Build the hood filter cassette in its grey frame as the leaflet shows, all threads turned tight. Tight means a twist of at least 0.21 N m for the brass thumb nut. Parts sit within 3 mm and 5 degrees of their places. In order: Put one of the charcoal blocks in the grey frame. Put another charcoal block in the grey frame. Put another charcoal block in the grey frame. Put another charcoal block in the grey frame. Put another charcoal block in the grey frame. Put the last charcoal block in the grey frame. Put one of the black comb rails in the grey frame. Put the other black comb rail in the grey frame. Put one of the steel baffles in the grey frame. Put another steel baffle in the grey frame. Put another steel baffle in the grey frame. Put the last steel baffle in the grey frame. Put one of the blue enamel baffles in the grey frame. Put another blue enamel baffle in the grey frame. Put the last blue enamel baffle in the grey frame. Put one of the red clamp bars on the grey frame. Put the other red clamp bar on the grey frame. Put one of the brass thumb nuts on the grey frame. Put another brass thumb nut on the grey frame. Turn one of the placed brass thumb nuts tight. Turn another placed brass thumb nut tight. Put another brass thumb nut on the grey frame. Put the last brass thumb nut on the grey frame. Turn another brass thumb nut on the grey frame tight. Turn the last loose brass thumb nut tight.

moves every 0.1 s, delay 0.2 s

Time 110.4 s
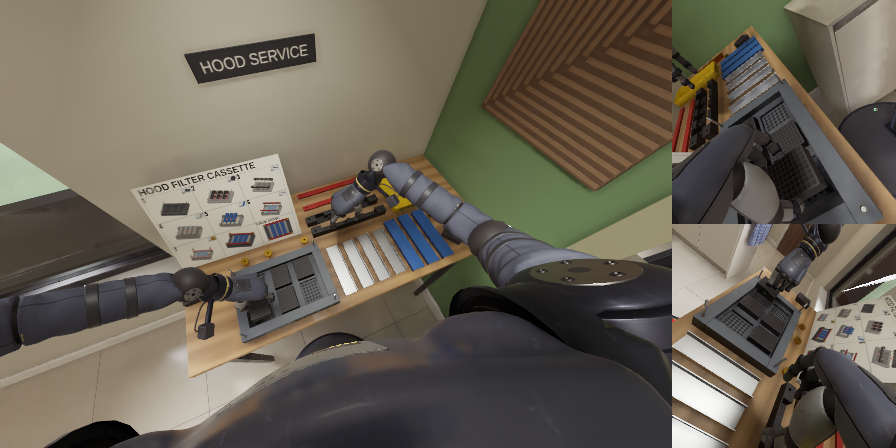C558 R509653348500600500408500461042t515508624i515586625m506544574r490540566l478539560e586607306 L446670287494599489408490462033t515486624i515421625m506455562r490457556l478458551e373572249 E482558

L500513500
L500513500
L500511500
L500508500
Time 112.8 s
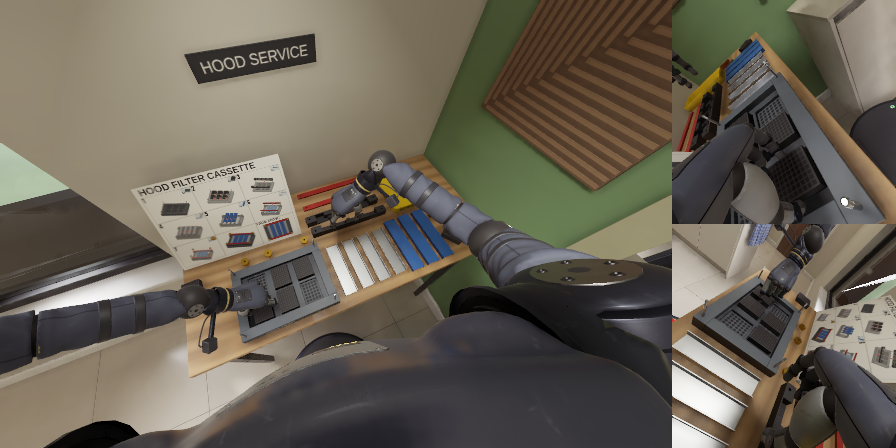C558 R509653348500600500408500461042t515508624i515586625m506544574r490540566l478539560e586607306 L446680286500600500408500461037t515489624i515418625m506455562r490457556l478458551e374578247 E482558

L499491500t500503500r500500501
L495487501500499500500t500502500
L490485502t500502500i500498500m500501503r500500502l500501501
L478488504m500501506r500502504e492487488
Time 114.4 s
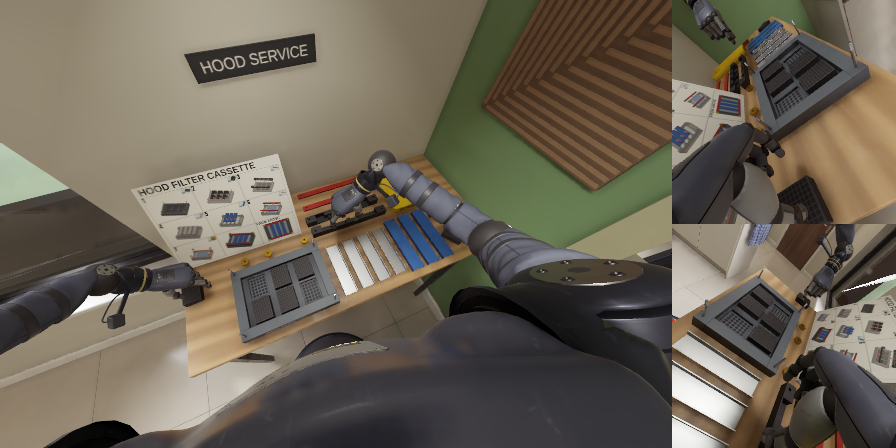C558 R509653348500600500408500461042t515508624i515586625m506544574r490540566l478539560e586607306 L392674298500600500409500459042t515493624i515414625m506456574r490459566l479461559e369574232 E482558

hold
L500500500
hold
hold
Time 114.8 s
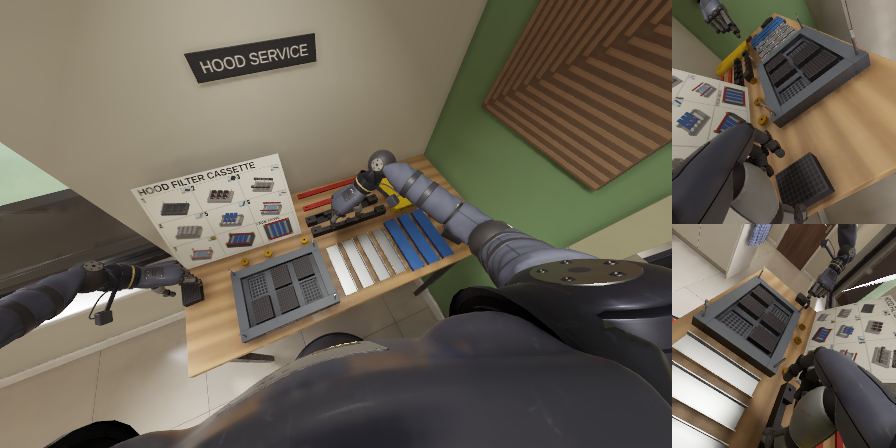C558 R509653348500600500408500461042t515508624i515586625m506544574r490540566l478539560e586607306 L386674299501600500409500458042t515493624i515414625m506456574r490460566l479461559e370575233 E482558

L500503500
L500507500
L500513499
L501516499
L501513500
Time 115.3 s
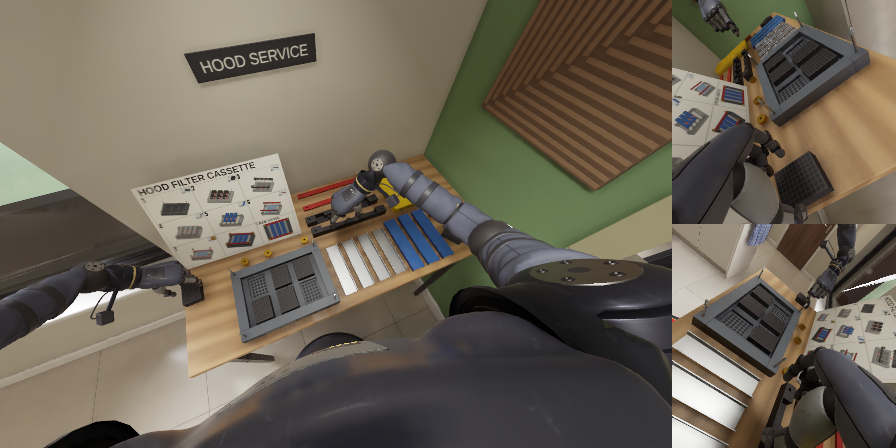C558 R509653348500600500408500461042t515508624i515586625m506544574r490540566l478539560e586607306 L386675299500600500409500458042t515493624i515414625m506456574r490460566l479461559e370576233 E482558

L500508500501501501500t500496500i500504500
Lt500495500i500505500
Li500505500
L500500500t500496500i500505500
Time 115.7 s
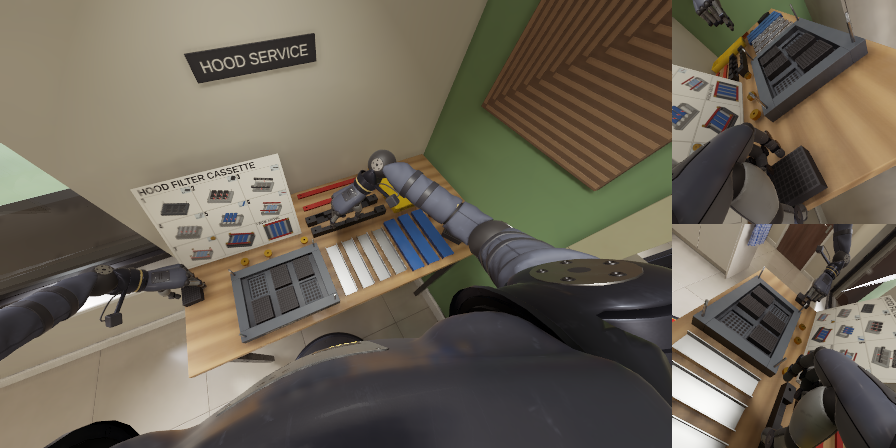C558 R509653348500600500408500461042t515508624i515586625m506544574r490540566l478539560e586607306 L386681299500600500409500458041t515492624i515415625m506456574r490460566l479461559e372580235 E482558

Lt500496500i500505500
Lt500501500i501500500
Lt500496500i501505500m500500499
Lt500490499i501510499m500500497r500500497l500500498
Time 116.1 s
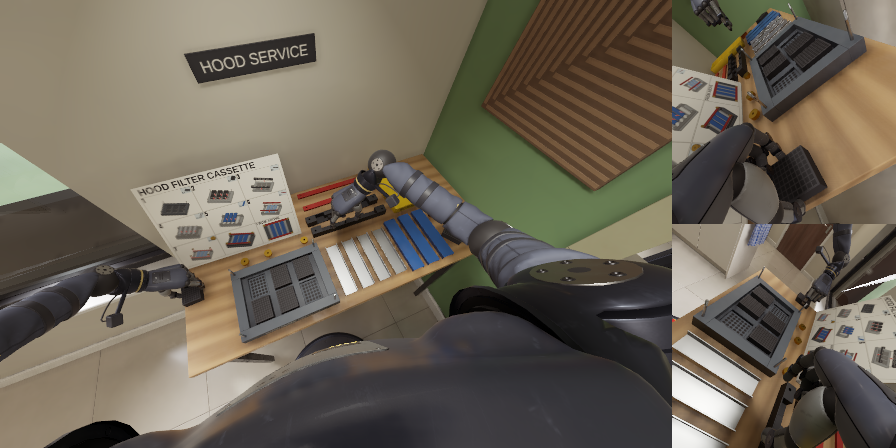C558 R509653348500600500408500461042t515508624i515586625m506544574r490540566l478539560e586607306 L386681299500600500409500458034t515488624i515420625m506456574r490460566l479461559e372580235 E482558

Lt501485498i501514498l501500497
L500498500m500500497r500500497
L500491500t501484498i501515498m500500497r500500497l501499497
L501480500m500500497
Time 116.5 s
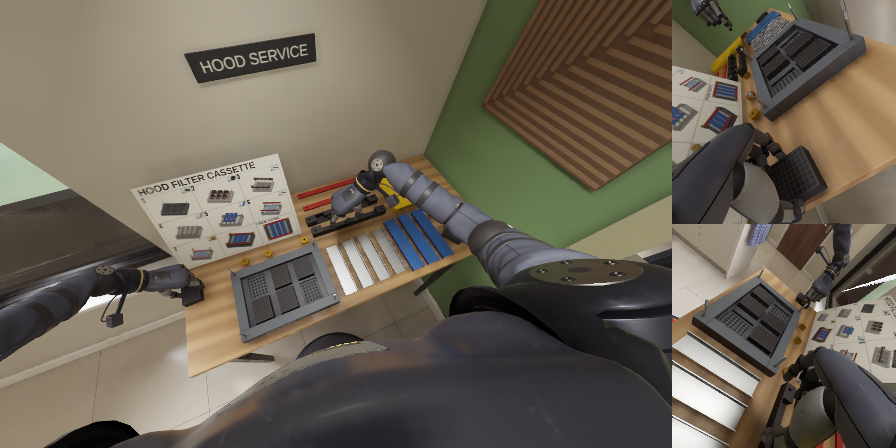C558 R509653348500600500408500461042t515508624i515586625m506544574r490540566l478539560e586607306 L386681299500600500409500458032t515487624i515422625m506456571r490460563l479461557e372580235 E482558

L503466500m500500497r500500497l500500498
L506458500m500500497r500500497l500500498e490472487
L514461501500500501500
L525470502500500502500m500500497r499499498l500499498
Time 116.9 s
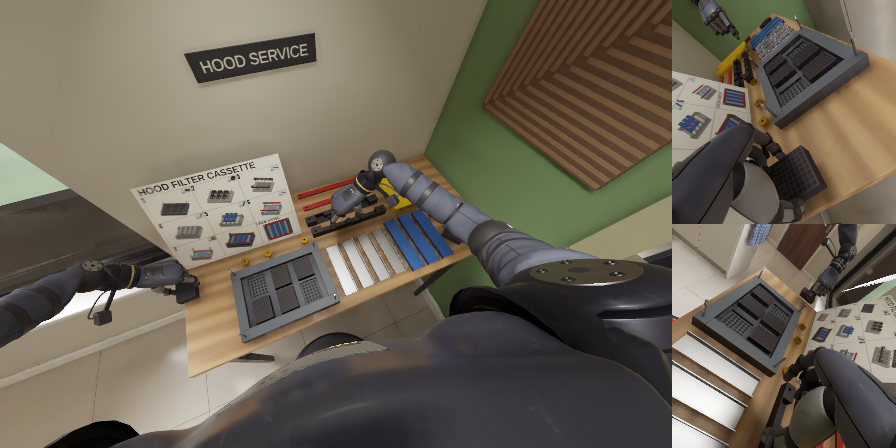C558 R509653347500600500408500461042t515508624i515586625m506544574r490540566l478539560e586607306 L387670299499600501409500458032t515486624i515422625m506456568r491460560l479460554e370574231 E482558

L538482504500500502500
L546491505500501503500
L552497505501501503500m500499498r500499498l500499499
L554499506501501503500e503499521
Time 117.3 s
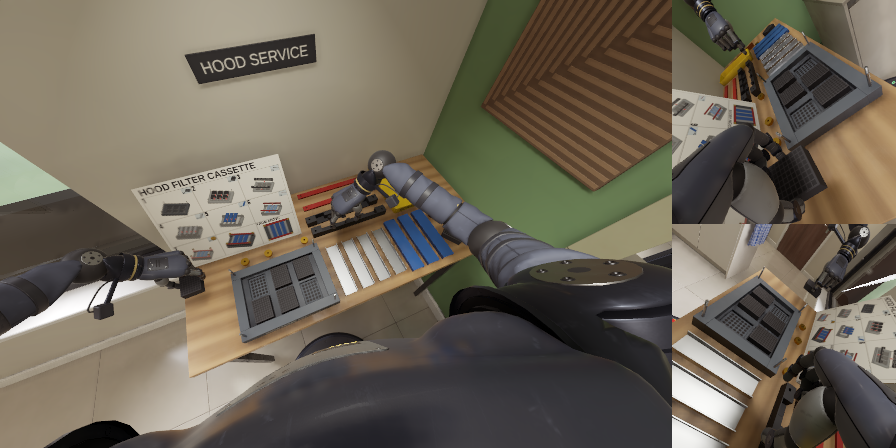C558 R509653348500600500408500461042t515508624i515586625m506544574r490540566l478539560e586607306 L399659300496600501409497459032t515486624i515422625m506456565r490459558l479459552e367566228 E482558

L556500505501501503500e505498529
L554500505501501503500e507499532
L548504504501501503500
L539509504
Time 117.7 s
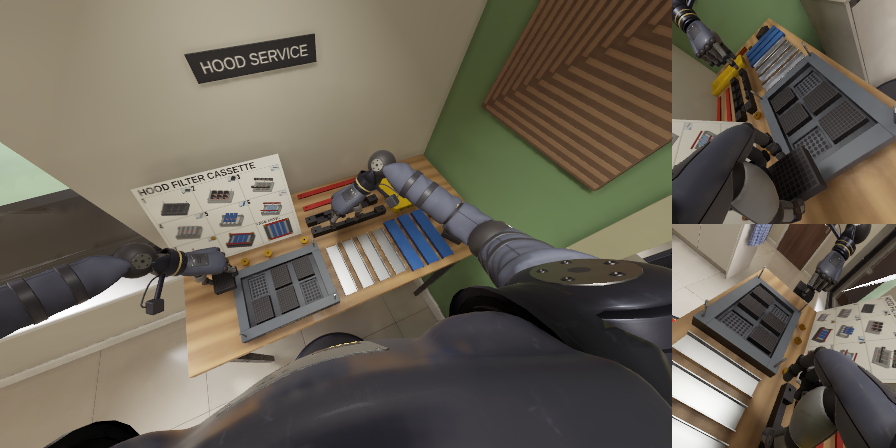C558 R509653348500600500408500461042t515508624i515586625m506544574r490540566l478539560e586607306 L420658303491600502409493460033t515486624i515422625m506455563r490458556l478458551e368566237 E482558

L526517502500500501500
L514523500500500501500
L505521500
L501515500
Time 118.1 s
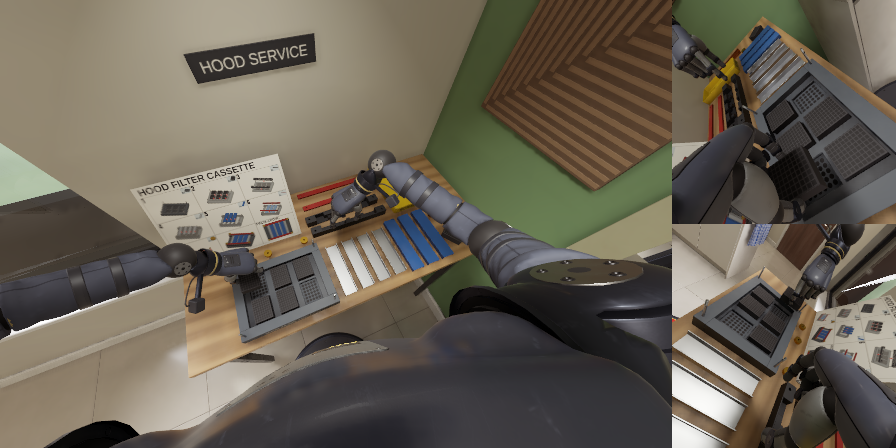C558 R509653347500600500408500461042t515508624i515586625m506544574r490540566l478539560e586607306 L437663304488599503408490461033t515486624i515422625m506455563r490458556l478458551e372569249 E482558

L499508500
L500502499
hold
hold
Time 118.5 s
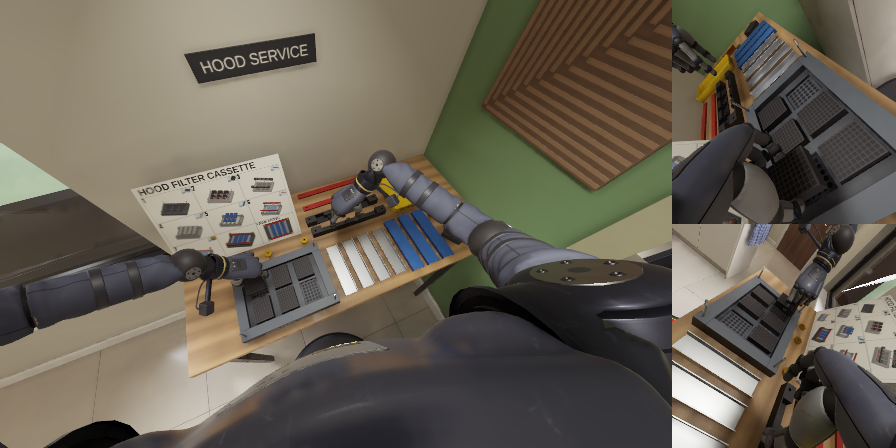C558 R509653348500600500408500461042t515508624i515586625m506544574r490540566l478539560e586607306 L438670304488599503408490461033t515486624i515422625m506455563r490458556l478458551e375573251 E482558

L499505500501500501500
L499511500
L500514500501500500500
L500513500
L500510500
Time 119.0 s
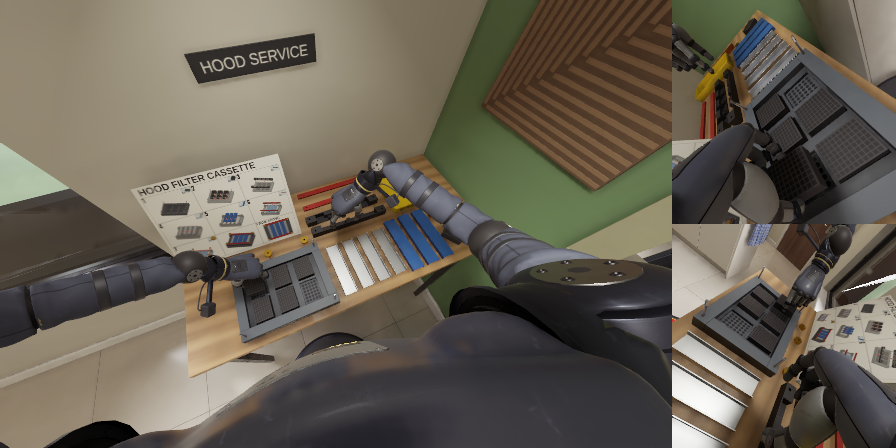C558 R509653348500600500408500461042t515508624i515586625m506544574r490540566l478539560e586607306 L438672304487599504409489461033t515486624i515422625m506455563r490458556l478458551e375575251 E482558

L501508499
L501505499
L502502499
L501501499499500497500
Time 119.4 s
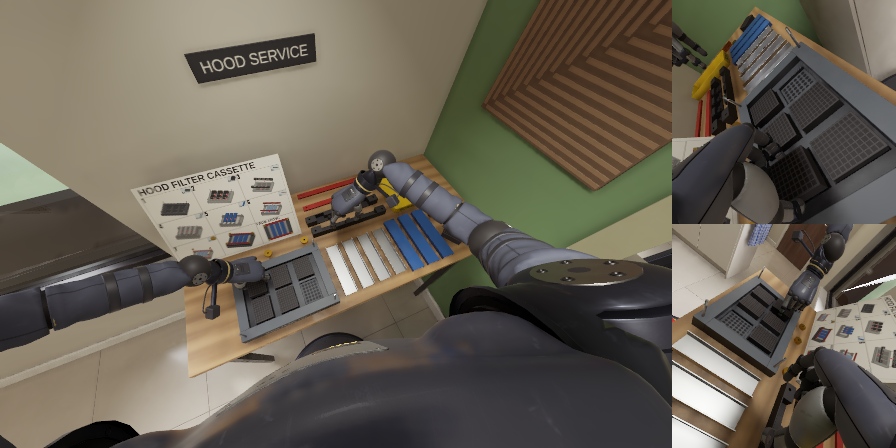C558 R509653348500600500408500461042t515508624i515586625m506544574r490540566l478539560e586607306 L438677304487599504408490461033t515486624i515422625m506455563r490458556l478458551e377577252 E482558

L499502500498500495500e501496505
L497503501498500494500
L497504501498500493500
L497504501499500494500e500507494
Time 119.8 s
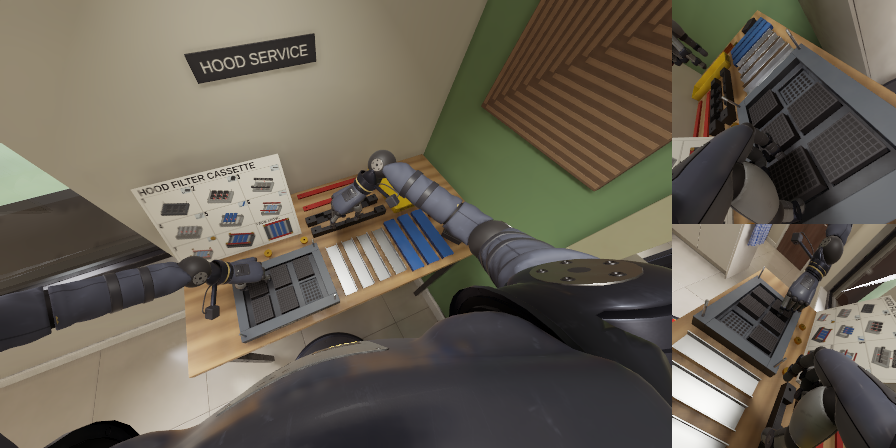C558 R509653348500600500408500461042t515508624i515586625m506544574r490540566l478539560e586607306 L439678304491600503408493461033t515486624i515422625m506455563r490458556l478458551e377577253 E482558

L498503500499500496500
L499501500
hold
hold
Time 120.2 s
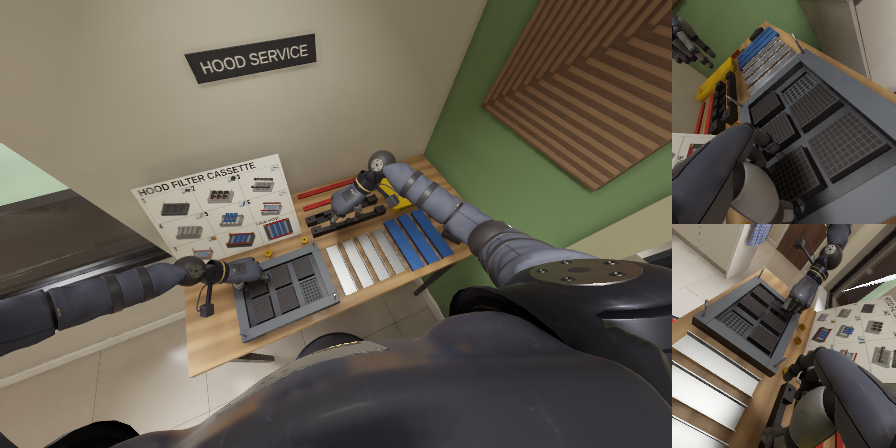C558 R509653348500600500408500461042t515508624i515586625m506544574r490540566l478539560e586607306 L438680305499600501408499461033t515486624i515422625m506455563r490458556l478458551e377580251 E482558

hold
Lt502488499i501512499r500499500
L500500500500499500500t500496500i500504500
Lt500501500i500499500r500501500
Lt500502500i500498500r500501500
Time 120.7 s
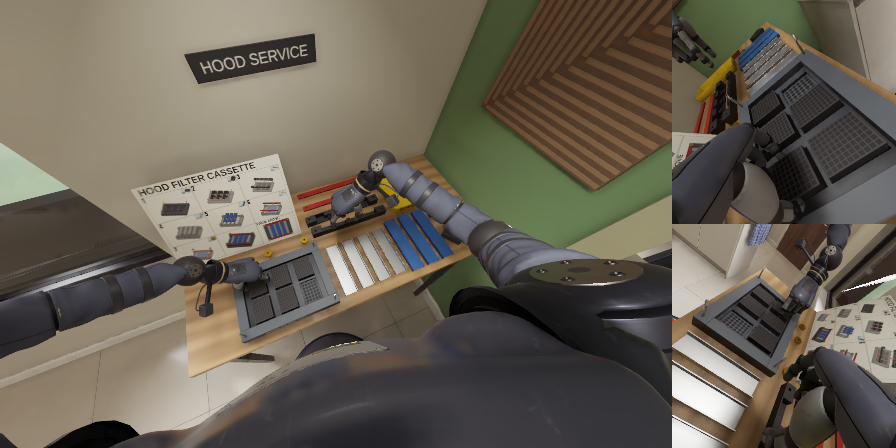C558 R509653348500600500408500461042t515508624i515586625m506544574r490540566l478539560e586607306 L438680305500600501408500461033t515486624i515421626m506455563r490458556l478458551e377580251 E482558

Lt500503500i500497500
Lt500504500i500497500
Lt500503500i500497500m500500501
R501500500 L500499499m500500502r500500501l500501501
R505501500500503500500 L500491499
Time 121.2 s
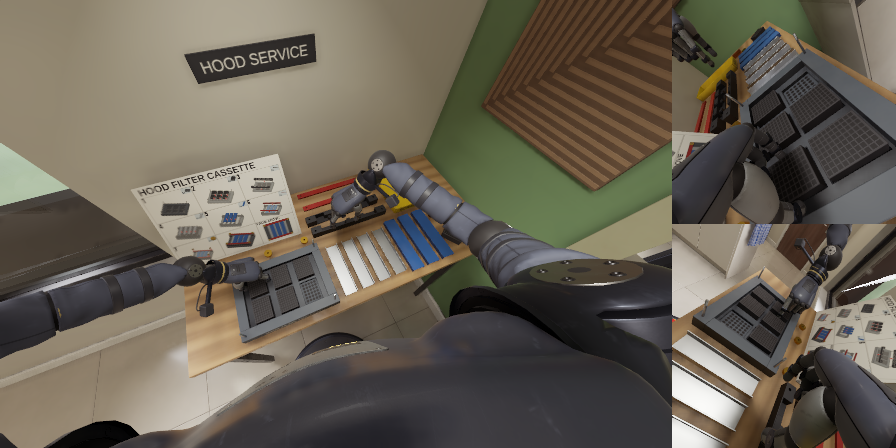C558 R509653348500600500408500461042t515508624i515586625m506544574r490540566l478539560e586607306 L438680305500600501408500460038t515489624i515418626m506455563r490459556l478458551e377580251 E482558

R510502500500507500500 L499480500t500502500
R517503500500512500500 L497468500r500500501l500500501
R523504501500516500500 L492461498t500499500m500501505r500502503l500500503
R527505501500518500500 L482464497t500499500m500501507r500501506e487477483
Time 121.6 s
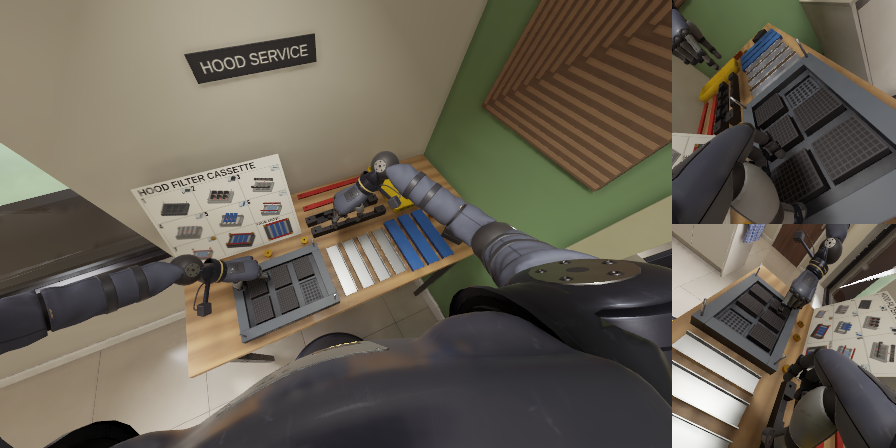C558 R510653348500600500407500465042t515508624i515586625m506544574r490540566l478539560e588607304 L438677304500600501408500460040t515491624i515416626m506455565r490459557l478459552e376577250 E482558

R527505501500519500500 L472472496m500501507l501500503e488482478
R526506501500519500500 L461482495m500500505r500500503e489489472
R526506501500519500500 L453488495r500500502l500500502e491493471
R526505502500519500500 L450491495r500500502e493493473
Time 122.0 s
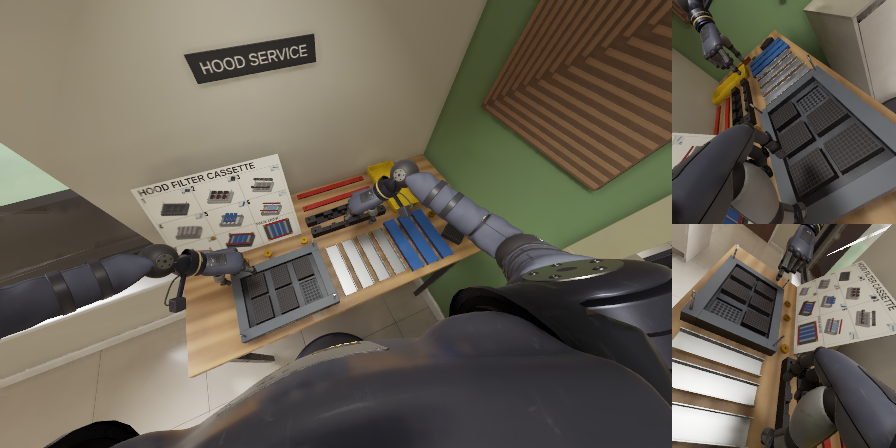C558 R520655348500600500401500488042t515508624i515586625m506544574r490540566l478539560e599606296 L432662304499600501408500460040t515491624i515416626m506456570r490460562l478459555e370568243 E482558

R526505502500518500500 L450491494r500500502l500500502e495494478
R526506501500518500500 L452492494499501500500r500500502l501502503
R527506501500519500500 L457492496
R527505502500519500500 L468494497l500501501
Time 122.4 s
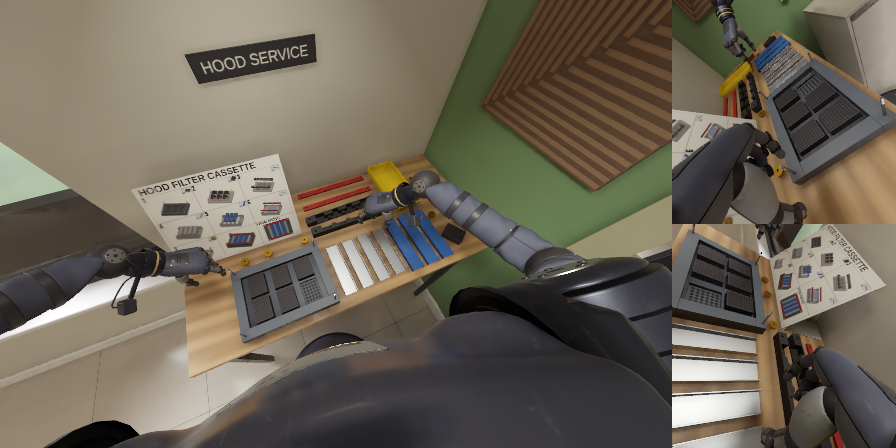C558 R534658349500600500402500521042t515508624i515586625m506544574r490540566l478539560e609603287 L409656301500600501408500460040t515491624i515416626m506456574r490460565l478459558e367564231 E482558

R526505502500518500500 L480497498500500500500
R526506501500518500500e510496480 L491499499
R527506501500519499500
R527506501500519499500 L500500500l501500500
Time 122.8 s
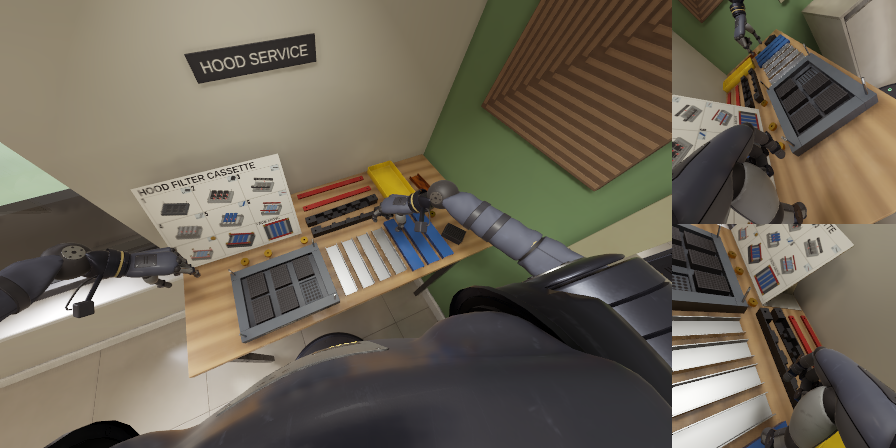C558 R545660350500600500412500548042t515508624i515586625m506544574r490540566l478539560e616600279 L394653299500600500408500461040t515491624i515416626m506456574r490460566l478461560e366563226 E482558

R526506502500519500500
R526506502500519500500
R526505501500518499500
R526505501500518499500
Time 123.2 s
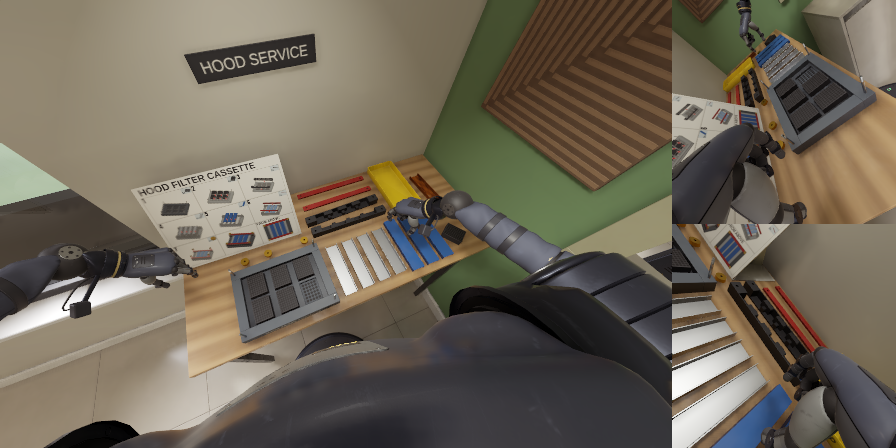C558 R557663351500600500430500571042t515508624i515586625m506544574r490540566l478539560e619599271 L393653299500600500408500461040t515491624i515416626m506456574r490460566l479461560e366563226 E482558

R527506502501519500500
R527506501500519500500
R526505501500519499500
R526505502500519499500
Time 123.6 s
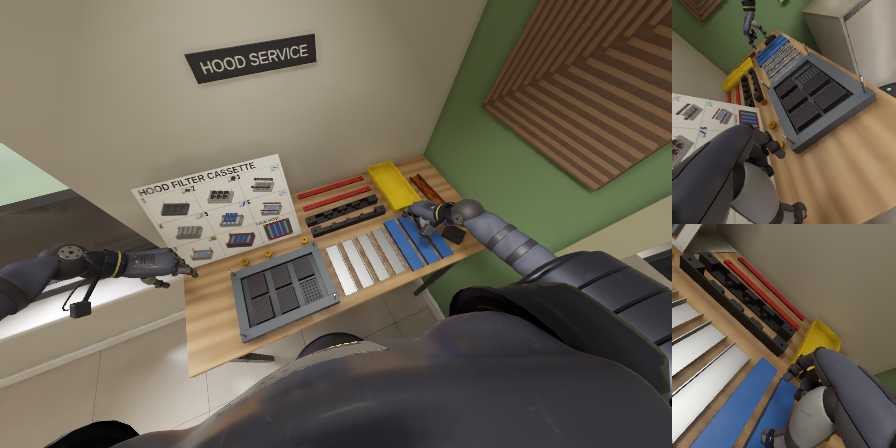C558 R569665352499600500453500588042t515508624i515586625m506544574r490540566l478539560e619601262 L394653299500600500408500461040t515491624i515416626m506456574r490460566l479461560e366563226 E482558

R526506501500518500500
R526506501500518500500
R526505502500519499500
R526505502500519499500
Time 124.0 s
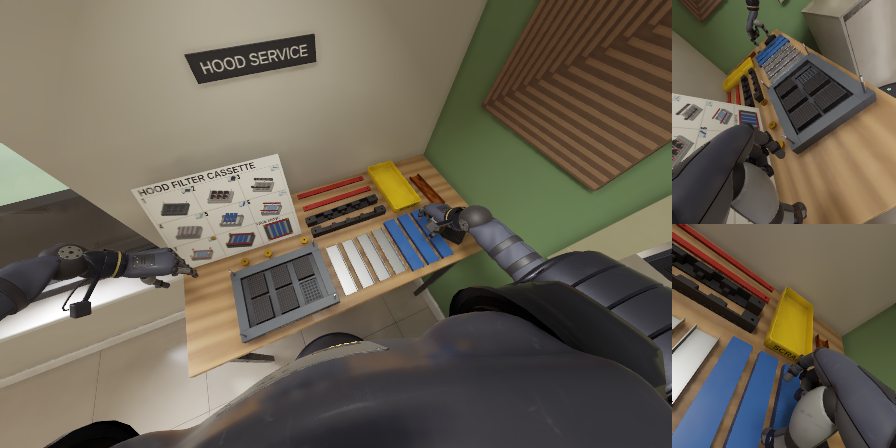C558 R580668352499600500480500598042t515508624i515586625m506544574r490540566l478539560e615606255 L394653299500600500408500461040t515491624i515416626m506456574r490460566l479461560e366563226 E482558

R526506501500519499500
R526506501500518500500
R526505502500518500500
R527505502500519499500
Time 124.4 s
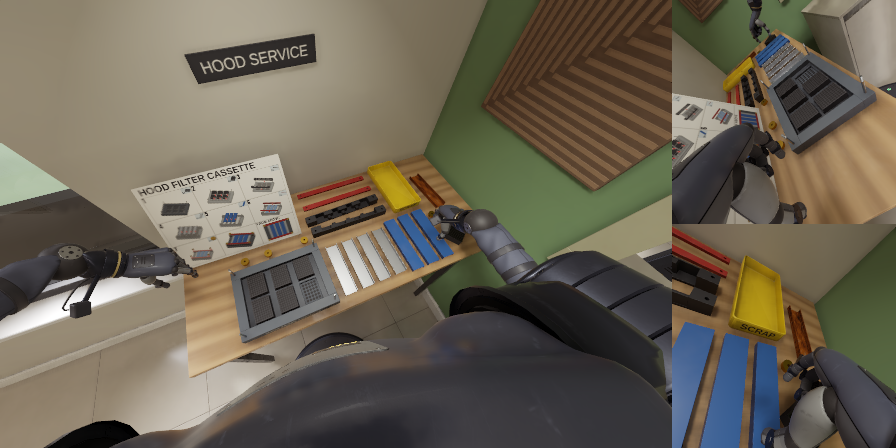C558 R591670353500600500505500600042t515508624i515586625m506544574r490540566l478539560e609612251 L394653299500600500408500461040t515491624i515416626m506456574r490460566l479461560e366563226 E482558

R526505502500519499500
R525505501500518500500
R523505501500517500500
R517504501500512499500
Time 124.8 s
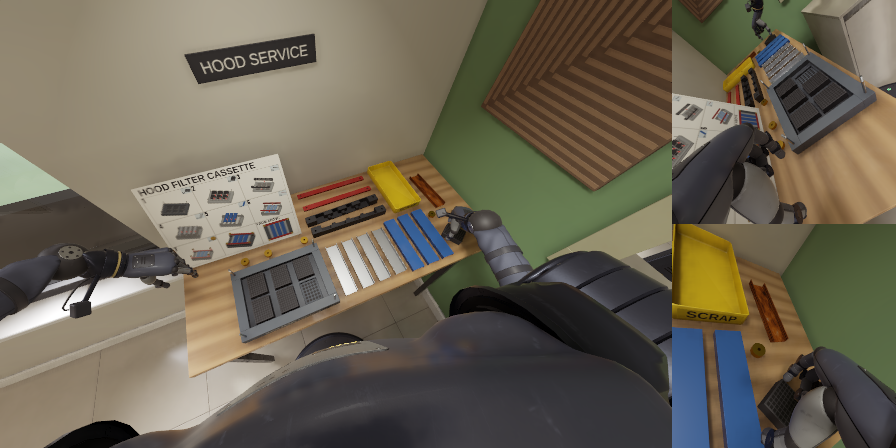C558 R603672354500600500533500594042t515508624i515586625m506544574r490540566l478539560e603617251 L394653299500600500408500461040t515491624i515416626m506456574r490460566l479461560e366563226 E482558

R511502501500507499500
R505501500500504500500
hold
hold
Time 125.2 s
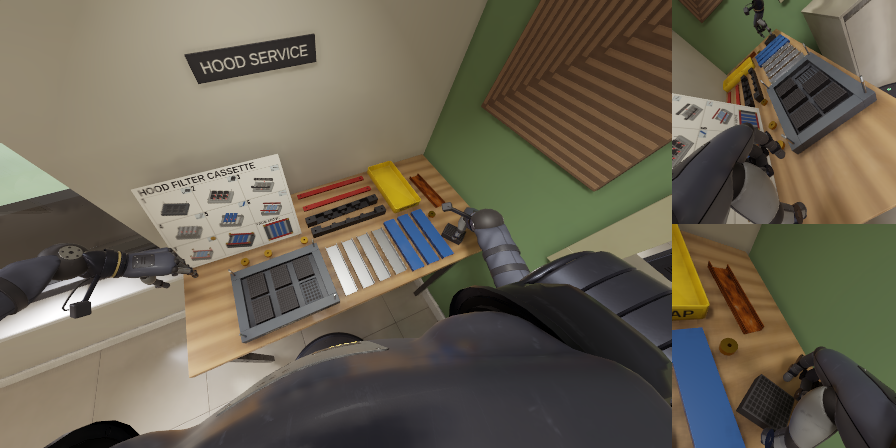C558 R611674354500600500553500585042t515508624i515586625m506544574r490540566l478539560e599619253 L394653299500600500408500461040t515491624i515416626m506456574r490460566l479461560e366563226 E482558

hold
R501503502500501499500
R501507503
R500512502500501500500
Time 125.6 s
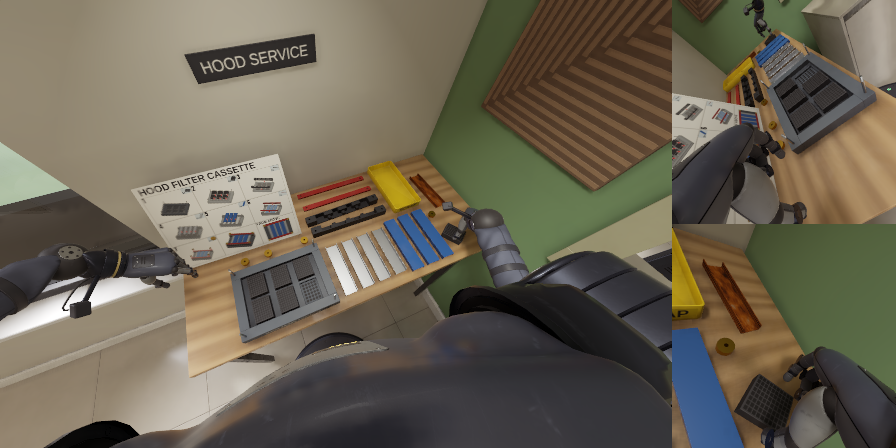C558 R612674354500600500555500583042t515508624i515586625m506544574r490540566l478539560e599620253 L394653299500600500408500461040t515491624i515416626m506456574r490460566l479461560e366563226 E482558

R500514500
R500511500
R500507500t500504500i500495500
R500504500i500494500
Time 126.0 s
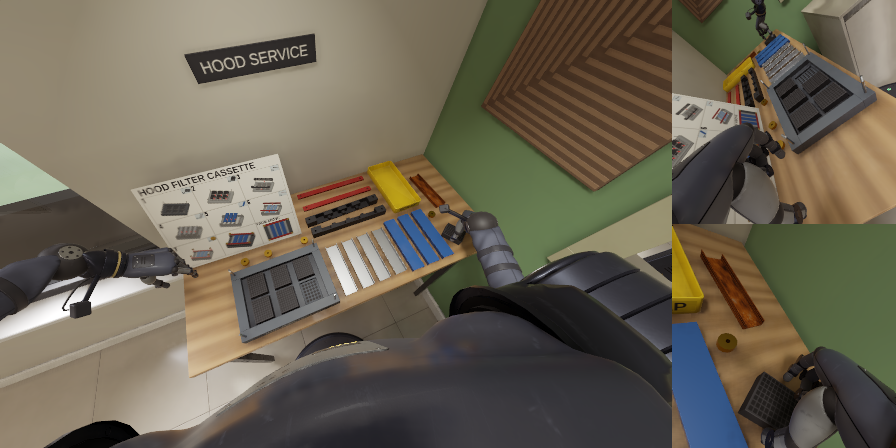C558 R612680355500600500556500583042t515508624i515586625m506544574r490540566l478539560e597621254 L394653299500600500408500461040t515491624i515416626m506456574r490460566l479461560e366563226 E482558

R500501500500501500500t500504500
Rt500504500i500495500
R500500500500500500500i500495500
Rt501500500i500499500
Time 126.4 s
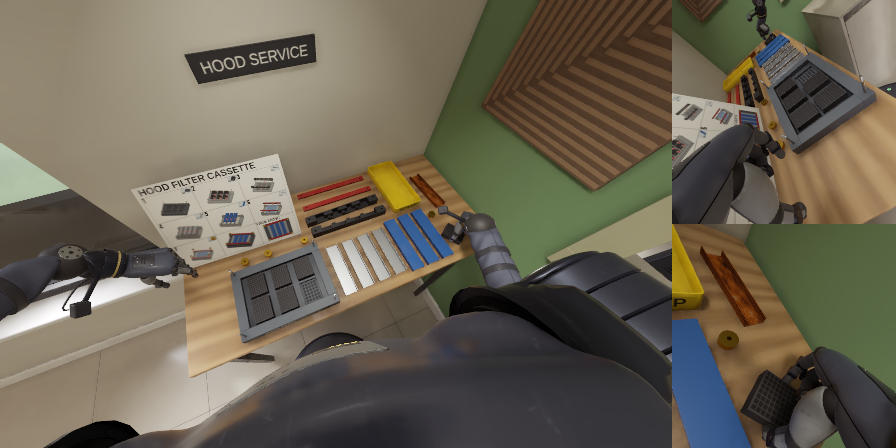C558 R612681355500600500557500582036t515511624i515580625m506544574r490540566l478539560e596621255 L394653299500600500408500461040t515491624i515416626m506456574r490460566l479461560e366563226 E482558

Rt501505500i501494500m500500499r500500499l501500499
Rt501511499i502489499m500500497r500500497l501500497
Rt500515498i501486498
R501499500m500500497r500500497l501500497
R501495500t500516498i501485498m500500497r500500497l501501497
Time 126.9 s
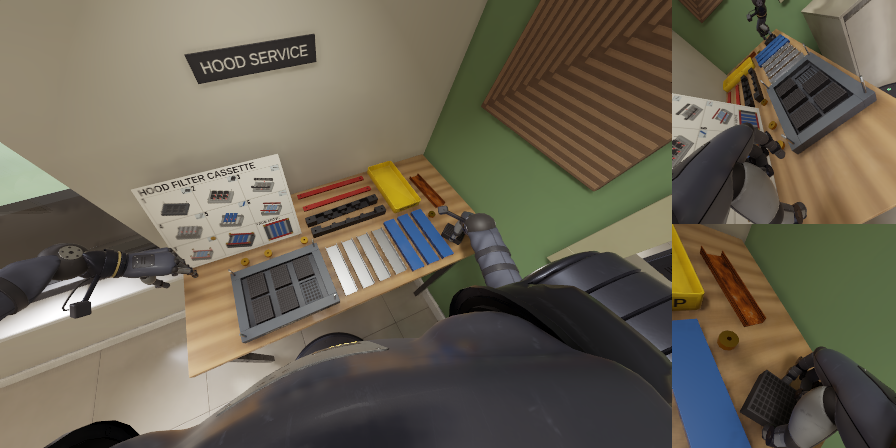C558 R612681355500600500557500582034t515512625i515578625m506544573r490540565l479539559e596621255 L394653299500600500408500461040t515491624i515416626m506456574r490460566l479461560e366563226 E482558

R500491500500499500500m500500497r500500497
R497486499500498500500m500500497r500500497l500500498
R492483497500496500500m500500497r500500497l500500498
R485486494499492500500
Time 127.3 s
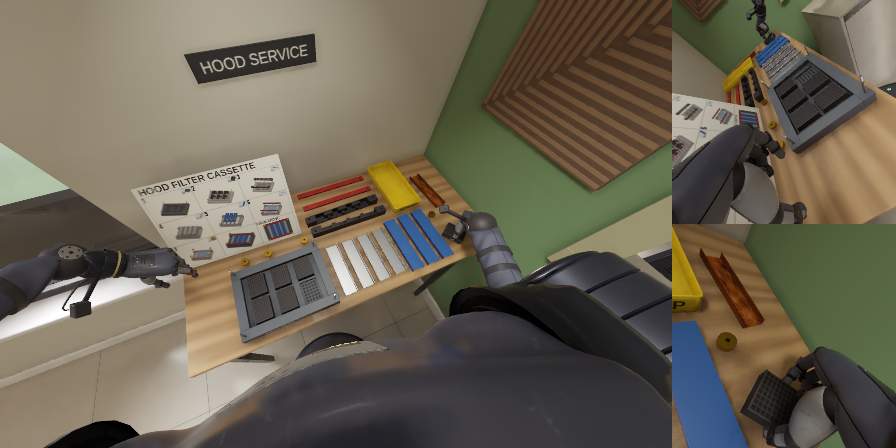C558 R612679355500600500556500583033t515513624i515578625m506544569r490540561l479540555e596621254 L394653299500600500408500461040t515491624i515416626m506456574r490460566l479461560e366563226 E482558

R479491491499488500500m500500497r500501497l500501498
R473495489499485500500
R468497488499482500500
R466498487499481501500m500501498r500501499l500501499
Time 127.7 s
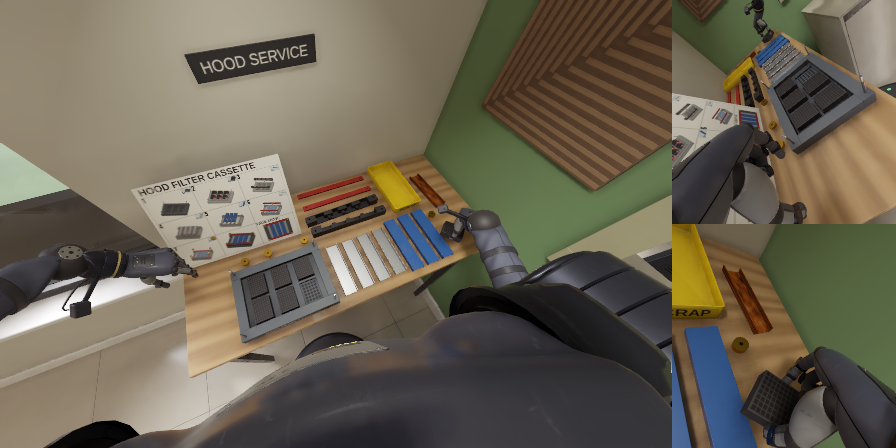C558 R606673353501600499546500589033t515513624i515578625m506544566r490540558l479540553e599619251 L394653299500600500408500461040t515491624i515416626m506456574r490460566l479461560e366563226 E482558

R467498486498481501500
R467498487498481500500
R467499487499481500500t501516498r499501499l500501500
R467498487499482501500
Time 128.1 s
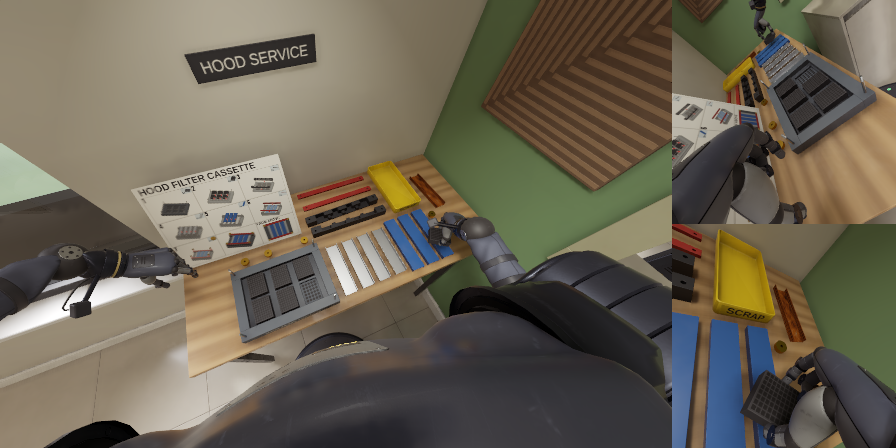C558 R594672347501600498523502597033t515513624i515578625m506544564r490541557l478541551e604615246 L394653299500600500408500461040t515491624i515416626m506456574r490460566l479461560e366563226 E482558

R466498487498482501500
R466498487498481500500
R467498487499481500500
R467498487499481501500
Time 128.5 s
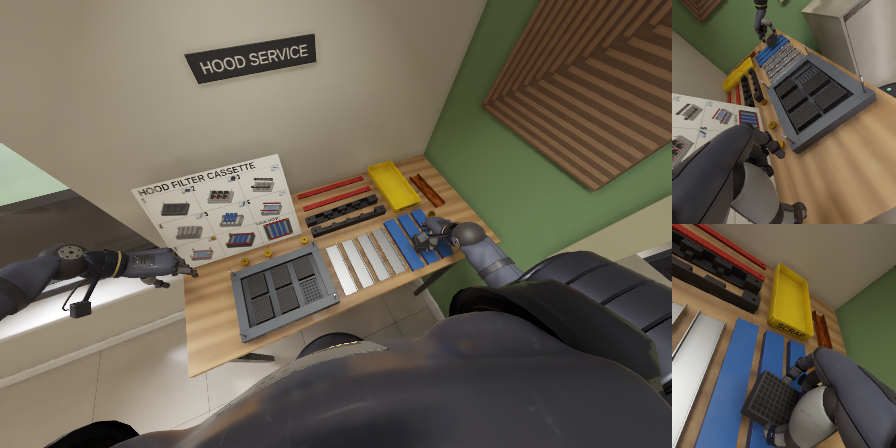C558 R579672341502600496495504600033t515513624i515578625m506545563r490542556l478542551e608612245 L394653299500600500408500461040t515491624i515416626m506456574r490460566l479461560e366563226 E482558

R467498487498482501500
R467498487498482500500
R467498487499481500500
R467498487499481501500
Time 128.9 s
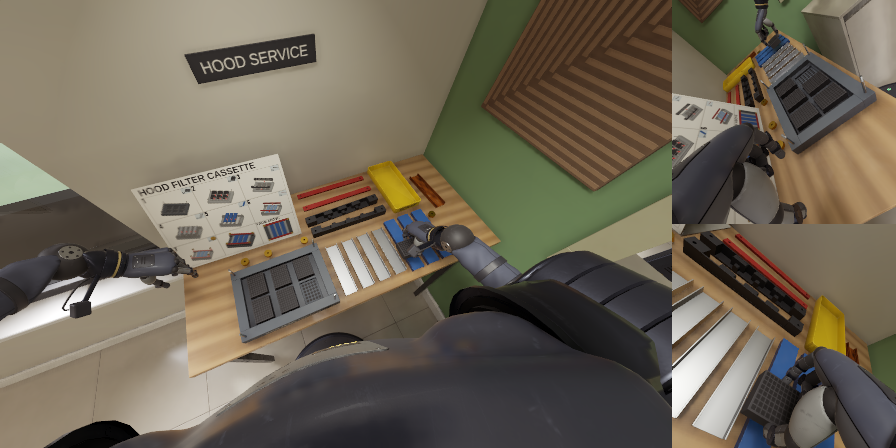C558 R562671335504600494463507593033t515513624i515578626m506545563r490542556l478542551e612609248 L394653299500600500408500461040t515491624i515416626m506456574r490460566l479461560e366563226 E482558

R467498487498482501500
R466498487498482501500
R466498487498481500500
R467497487499481500500
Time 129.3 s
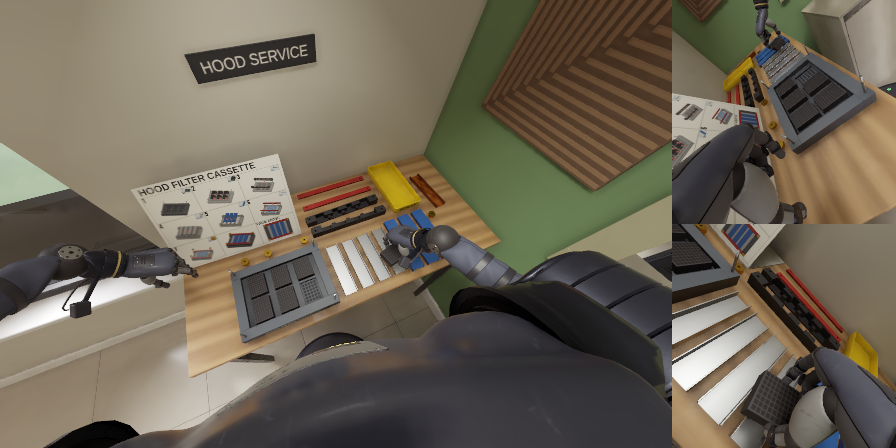C558 R548670329505600494439508579033t515513624i515578626m506545563r490542556l478542551e613608255 L394653299500600500408500461040t515491624i515416626m506456574r490460566l479461560e366563226 E482558

R467497487499481501500
R466498486498482501500
R466498486498482500500
R466498487498481500500
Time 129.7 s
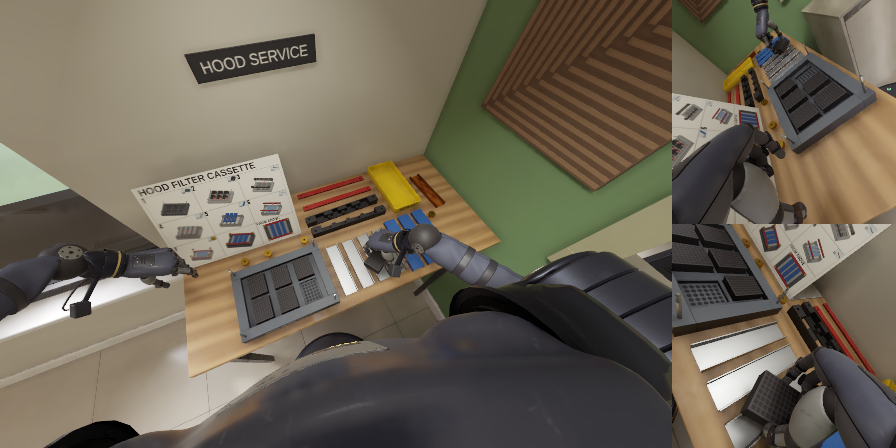C558 R533669323507600494419510557033t515513624i515578626m506545563r490542556l478542551e611609263 L394653299500600500408500461040t515491624i515416626m506456574r490460566l479461560e366563226 E482558

R467498487499481501500
R467498487499482501500
R467498486498482500500
R467497486498481500500t502515498r500501500
